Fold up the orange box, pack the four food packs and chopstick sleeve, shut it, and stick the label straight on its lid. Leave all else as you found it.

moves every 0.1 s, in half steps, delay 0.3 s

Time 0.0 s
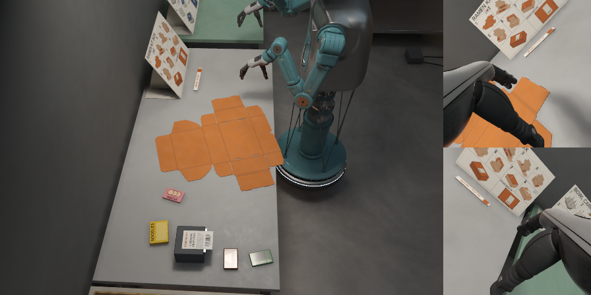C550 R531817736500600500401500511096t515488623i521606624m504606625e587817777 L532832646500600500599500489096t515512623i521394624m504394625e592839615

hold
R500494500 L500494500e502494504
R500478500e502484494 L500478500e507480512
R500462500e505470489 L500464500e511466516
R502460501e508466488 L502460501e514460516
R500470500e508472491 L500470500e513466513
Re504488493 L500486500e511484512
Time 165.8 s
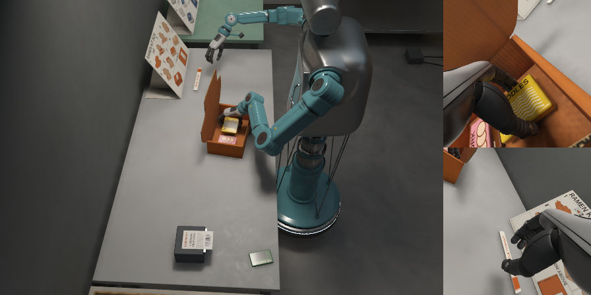C550 R482842695487598488428482433032t515524625i521571625m504571625e574791717 L503868598498600500598502478071t515495625i521407627m504410625e541813520

Lt500497500m500503500
Lt500501500i500499500m500499500
Li500498500m500499500
L500502500500500500500t500502500i500498500m500498500
Lt500503500i500497500m500498500
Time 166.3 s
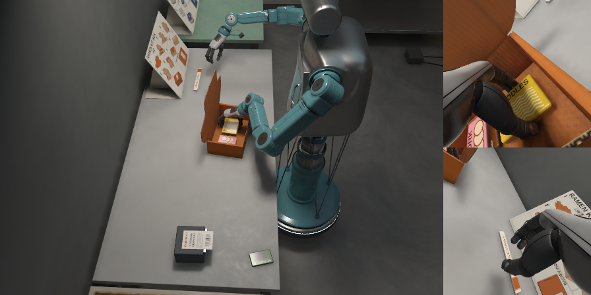C550 R482842695487598488428482433032t515524625i521571625m504571625e574791717 L503869598498600500598502478072t515495625i521407627m504409626e541813520

Lt500509500i500495499m500493500
Lt500512500i500493499m500493500
Lt500512499
Lt501508498i500497499
L500494500i500499500
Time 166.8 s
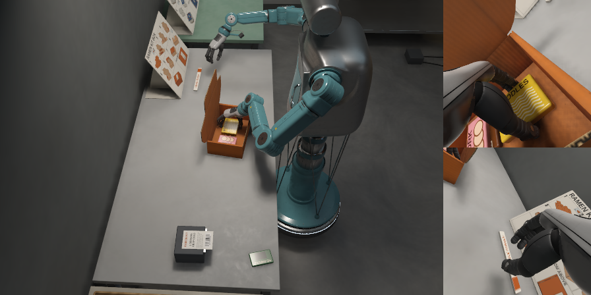C550 R482842695487598488428482433032t515524625i521571625m504571625e574791717 L503869598498600500598502478084t515501625i521402627m504403626e541813520

L500472500t500499500i500502500
L498444499t500496501
L498418499e474474495
L500402496500498500500e470470495
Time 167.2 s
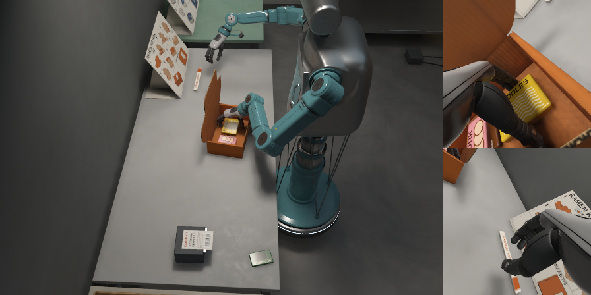C550 R482842695487598488428482433032t515524625i521571625m504571625e574791717 L503868598498600500598502478096t515511623i521398625m504400625e541813520

L504408476500492500500e478474483
L508428448498484499500e492482468
L511458417498474499500e510492447
L514484397500466500500e527498432
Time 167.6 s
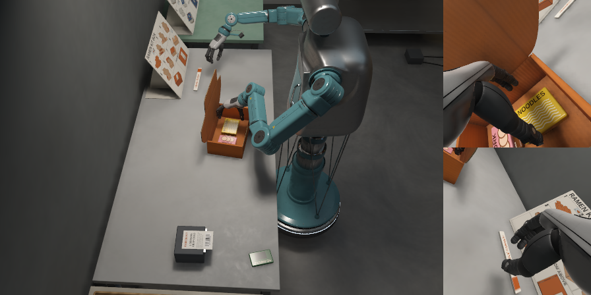C550 R482842695487598488428482433032t515524625i521571625m504571625e574791717 L503851597498600501598503479092t516507624i521400625m504400625e537809519

L516500387500464500500e536498423
L517504385498464499500e540494423
L516502387499464497500e543490426
L516500387498464499500e545484427
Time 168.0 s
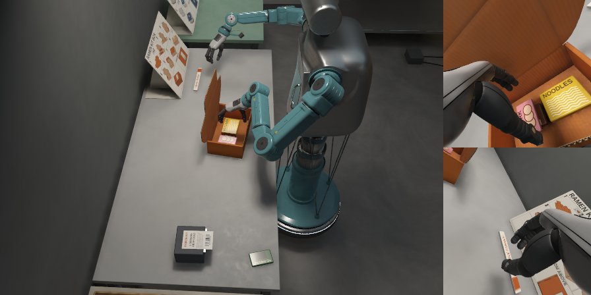C550 R482842695487598488428482433032t515524625i521571625m504571625e574791717 L506843580497600501600503499092t516507624i521400625m504400625e538807509

L516502387498464499500e548478426
L516502387500464500500e550472427
L515502388500464500500e550466430
L515500388498464499500e551458433
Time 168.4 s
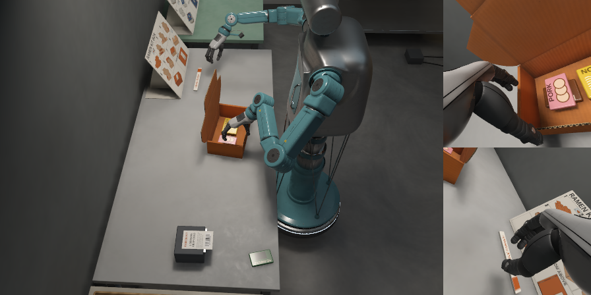C550 R482842695487598488428482433032t515524625i521571625m504571625e574791717 L509843556498600500597502524092t516507624i521400625m504400625e547805492

L516500387498464499500e553450437
L518500388498464499500e554442439
L515500388500464500500e550436444
L515500388500464500500e549430451
